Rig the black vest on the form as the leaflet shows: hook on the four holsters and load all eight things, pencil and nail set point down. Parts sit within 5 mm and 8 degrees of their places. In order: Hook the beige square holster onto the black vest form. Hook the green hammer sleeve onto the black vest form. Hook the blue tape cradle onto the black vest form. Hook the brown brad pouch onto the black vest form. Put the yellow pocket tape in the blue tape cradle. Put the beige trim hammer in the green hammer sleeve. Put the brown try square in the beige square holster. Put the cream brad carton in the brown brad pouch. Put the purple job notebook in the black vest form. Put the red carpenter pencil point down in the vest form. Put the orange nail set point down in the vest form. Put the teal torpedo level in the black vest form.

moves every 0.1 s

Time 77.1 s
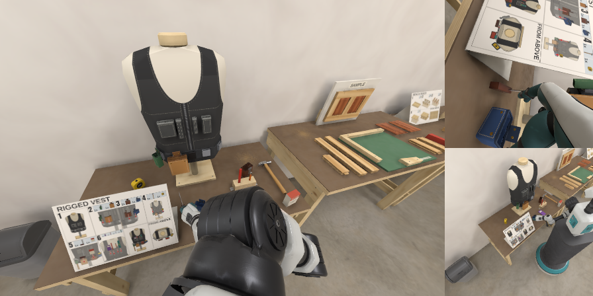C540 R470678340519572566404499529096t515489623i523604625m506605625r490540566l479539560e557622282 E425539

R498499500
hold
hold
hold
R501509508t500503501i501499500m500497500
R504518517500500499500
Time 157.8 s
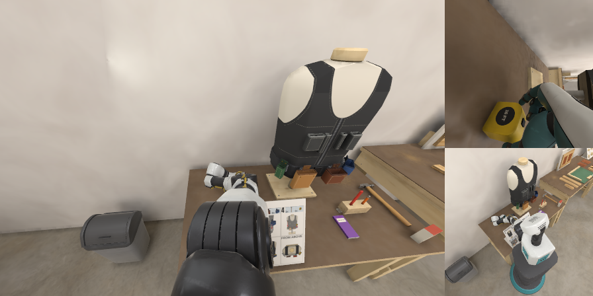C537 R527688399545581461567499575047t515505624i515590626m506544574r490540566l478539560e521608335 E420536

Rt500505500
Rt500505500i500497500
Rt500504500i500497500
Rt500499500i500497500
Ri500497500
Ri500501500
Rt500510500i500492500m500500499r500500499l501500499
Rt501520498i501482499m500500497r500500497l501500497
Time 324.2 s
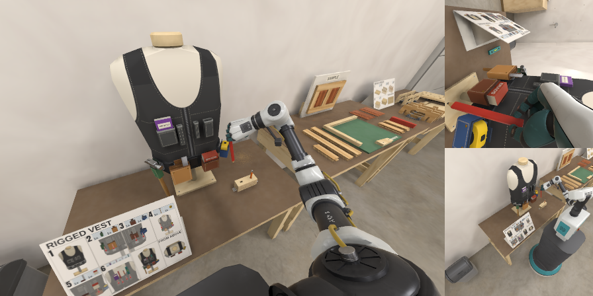C540 R508595384461569561417503444003t515533624i517558625m506545563r490543556l478542551e574601312 E475539

R470453487
R469453488
R469455488499500500500
R468455488499501501500
R467455489500501502500
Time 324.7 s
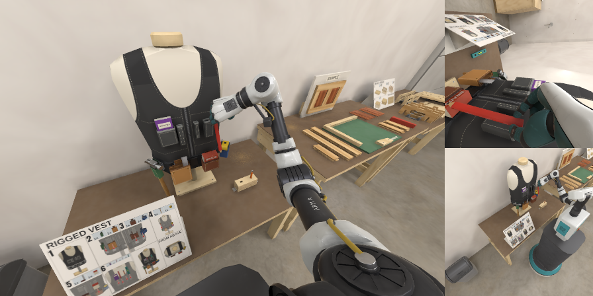C540 R492572378461570560417501445003t515533624i517558626m506545563r490543556l478542551e557594322 E475539

R466456490501502502500
R465456490501503502500
R464456490501503503500
R464457490501504503500
R464459491502504503500
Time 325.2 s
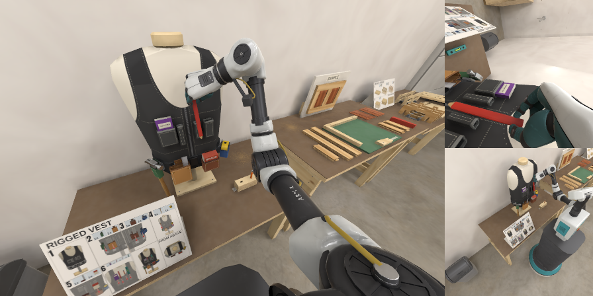C540 R474550374462568563414498450003t515533624i517558626m506545563r490543556l478542551e536583329 E475539

R464460492504505504500
R468464493506505505500
R474473496509505505500
R482483498510504504500
R489491499509503503500
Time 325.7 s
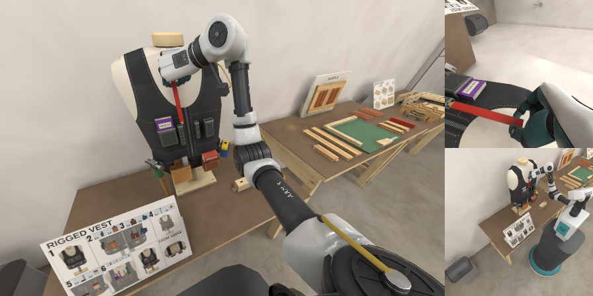C540 R461536373463556574410498457003t515533624i517558626m506545563r490543556l478542551e522576329 E475539

R495496500506501502500
R498498499503500501500
hold
hold
hold
Rt503512497
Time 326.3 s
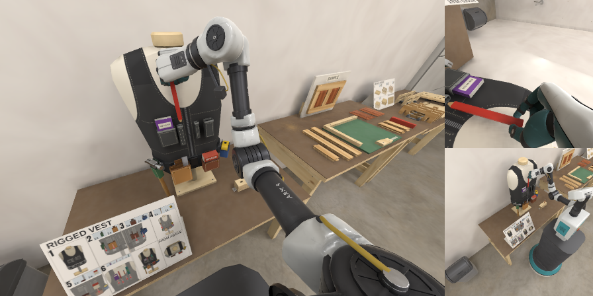C540 R460536373462553576410498457003t515533624i517558626m506545563r490543556l478542551e521578329 E475539

hold
R499499498
hold
hold
hold
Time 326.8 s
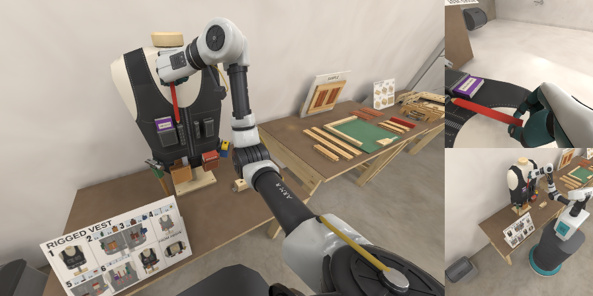C540 R460536373462553576410498457003t517533624i517558626m506545563r490543556l478542551e521578328 E475539

R498498498501500499500
R497499500503498499500
R497501501503497499500
R498503501502497499500
R498504501
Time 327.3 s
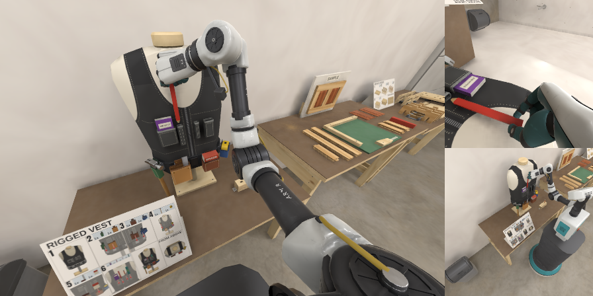C540 R459537374460550577411501454003t517533624i517558626m506545563r490543556l478542551e521578328 E475539

R499504500
R499504498
R499504498
R499504498t500512496
R499504498
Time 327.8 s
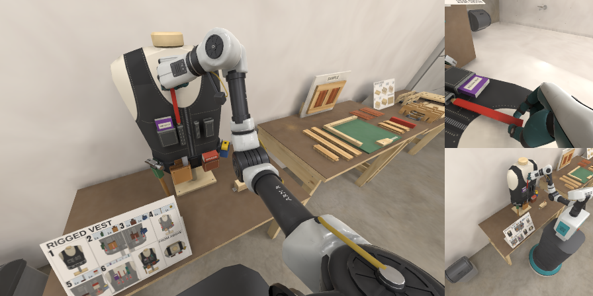C540 R459540375460550577411501454003t516533624i517558626m506545563r490543556l478542551e522581328 E475539

R500504498
R500505498
R499503498
hold
hold
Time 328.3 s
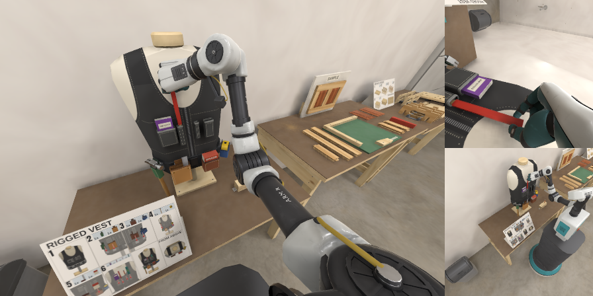C540 R459542374460550577411501454003t516533624i517558626m506545563r490543556l478542551e522583327 E475539

hold
hold
R500499498500500501500
hold
R500499498499500501500
hold
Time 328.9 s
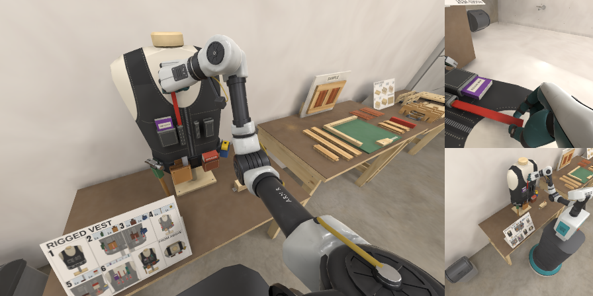C540 R459542374460551576411499454003t516533624i517558626m506545563r490543556l478542551e523583327 E475539

R500499499500499501500
R500500499
R500502498500500501500
R499504498
R499504498
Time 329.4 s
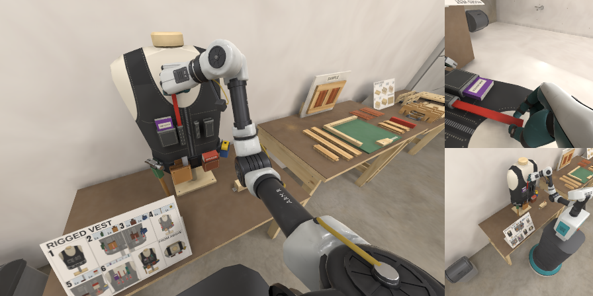C540 R459544375459550576412498453003t516533624i517558626m506545563r490543556l478542551e524585327 E475539

R499504499
R499504499500500499500
R499504498
R499504498
R499504498
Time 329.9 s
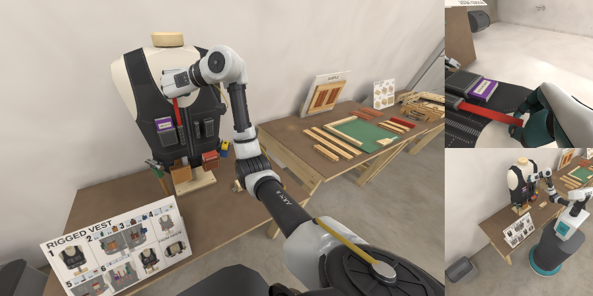C540 R459547375459551576412499453003t516533624i517558626m506545563r490543556l478542551e524587326 E475539

R499504498
R499504498
R499504498
R499504499
R500504499
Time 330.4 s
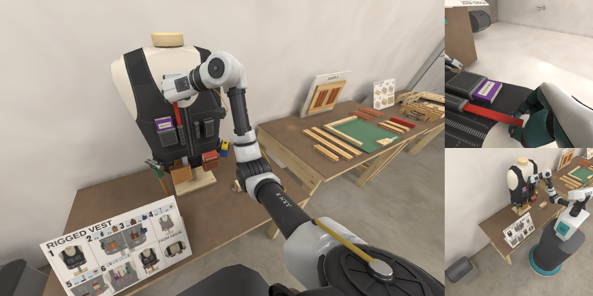C540 R459550375459551576412499453003t516533624i517558626m506545563r490543556l478542551e525589325 E475539

R500504498
R499504498
R499504498
R499504498
R500504498
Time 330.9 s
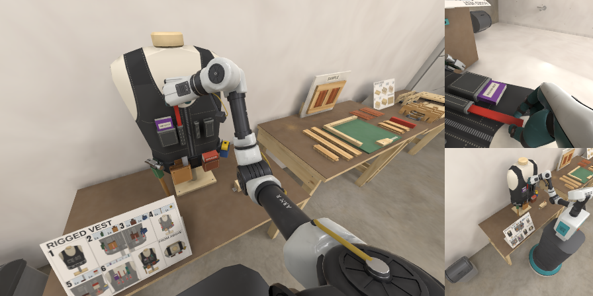C540 R459553375459551576412499453003t516533624i517558626m506545563r490543556l478542551e525592324 E475539

R500504498
R499504498
R499504498
R499505498
R499504499
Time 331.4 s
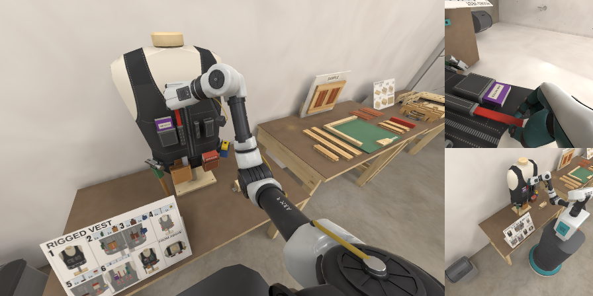C540 R459556375459551576412499453003t516533624i517558626m506545563r490543556l478542551e526594323 E475539

R500504499
R500504498
R499504498
R499504498t502511497
R499505498
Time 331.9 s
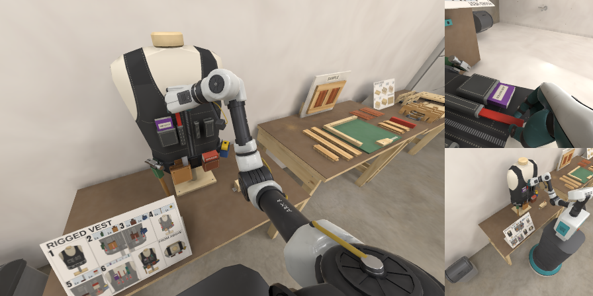C540 R459559375459551576412499453003t515533624i517558626m506545563r490543556l478542551e527596322 E475539

R500505498
R500496498
hold
hold
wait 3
R499499498
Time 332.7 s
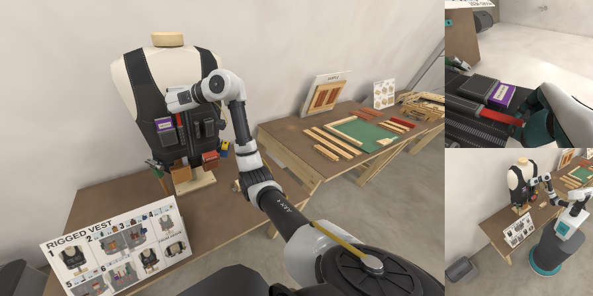C540 R459559375459551576412499453003t516533624i517558626m506545563r490543556l478542551e527596322 E475539

R499500497
R499502497499499500500
R499503498
R500498498500500500500
R500496498
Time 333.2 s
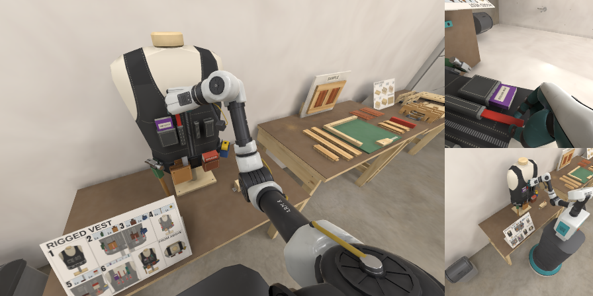C540 R458560375458551575412498453003t516533624i517558626m506545563r490543556l478542551e527597322 E475539

hold
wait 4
R500500498499500500500
R500502498
R500504498
R499504498
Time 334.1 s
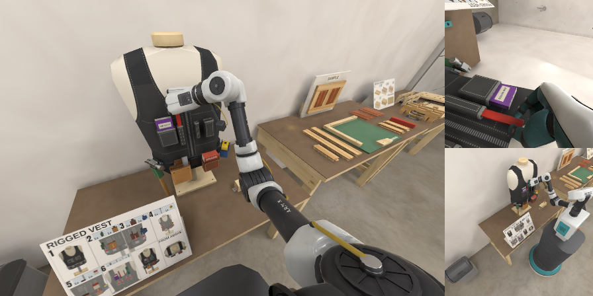C540 R459560375459551575412498453003t515533624i517558626m506545563r490543556l478542551e527597321 E475539

R499498498
hold
R500496498
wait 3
Rt502510497i501491497
Rt500504499i500496499
Rt500499500i500501500
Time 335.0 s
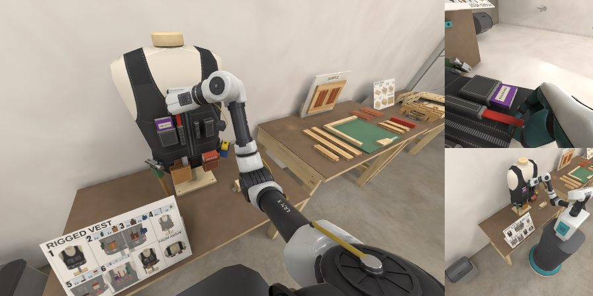C540 R459560375459552575412498453004t516532624i516559626m506545563r490543556l478542551e527597321 E475539

Rt500497500i500503500
Rt500495500i500505500
R499498498t499487500i499514500m500501503r500498504l500500502
Rt499491500i499512500m500500505r500499504l501498505
Rm500498508r500497504l501497504
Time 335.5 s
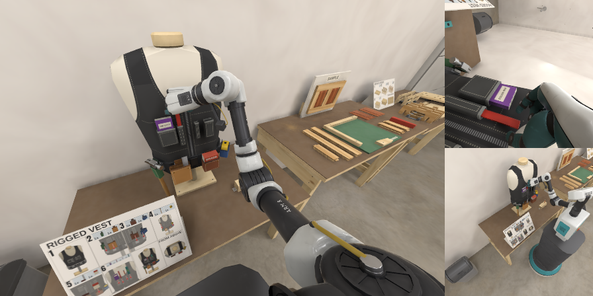C540 R459560375459552575412498453022t515521624i516572626m506545567r490541560l479540555e527597322 E475539

Ri499502500m500498507r500499505l500498504
Rm500499505r500499505l500500503
Rm500500503r500501503l500500503
Rr500500502
hold
R500498498r500500501
R500498497l501500501
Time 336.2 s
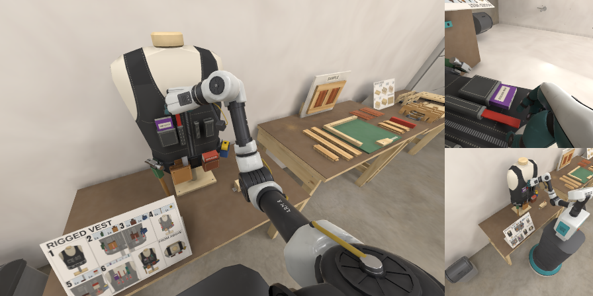C540 R459560375459552575412498453023t515521624i515574626m506543574r490540566l478539559e527597322 E475539

R502495492
R505491487
R508488483499500500500
R510489482499500501500
R514501487500501502500
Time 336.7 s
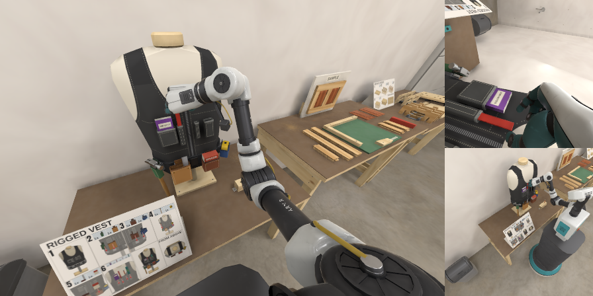C540 R462556369458552575412497453023t515521624i515574626m506543574r490540566l479539560e530596322 E475539

R521518495500502502500
R527532501499503502500
R531539504499504501500
R531542504499504499500
R531542504498503498500
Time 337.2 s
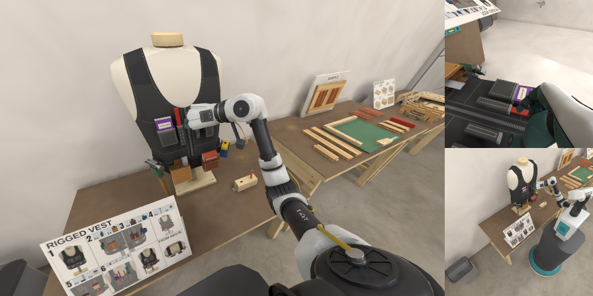C540 R476573370462552576409494458023t515521624i515574626m506543574r490540566l479539560e551607315 E475539

R531543504498504497500
R531543505498504497500
R532543505497505497500
R532542504497505497500
R532542504497505497500
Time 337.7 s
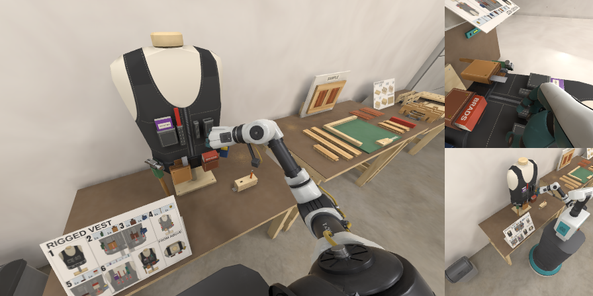C540 R493596373470557576406497466023t515521624i515574626m506543574r490540566l479539560e576610303 E475539

R532543504497505497500
R532543504497506497500
R531542504497507497500
R531541505497507498500
R532542505497507498500
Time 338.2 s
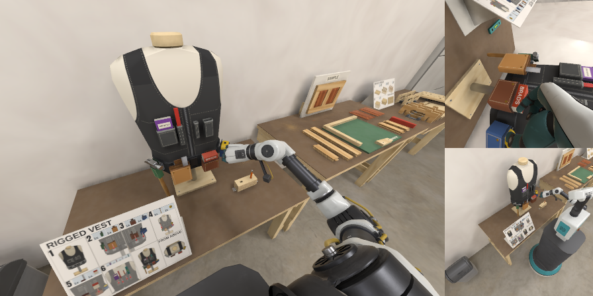C540 R511620376481563575403500476023t515521624i515574626m506543574r490540566l479539560e591606291 E475539

R532542504497508498500
R532543504498509498500
R532543505498510499500
R531542506499510499500
R530542508499511499500
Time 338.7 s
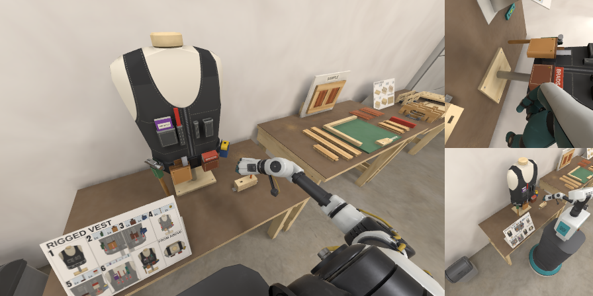C540 R528643379495566575400501492023t515521624i515574626m506543574r490540566l479539560e597606283 E475539

R529542509500512500500
R525538510501512501500
R520532511502512501500
R513524512502510501500
R508517511502508500500
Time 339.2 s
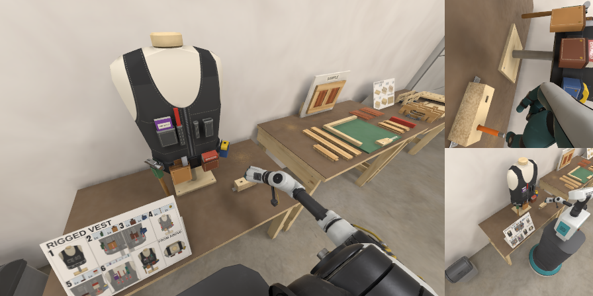C540 R541662385509565575401499512023t515521624i515574626m506543574r490540566l479539560e591615278 E475539

R503509506501505500500
hold
hold
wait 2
R499498500
R499497501
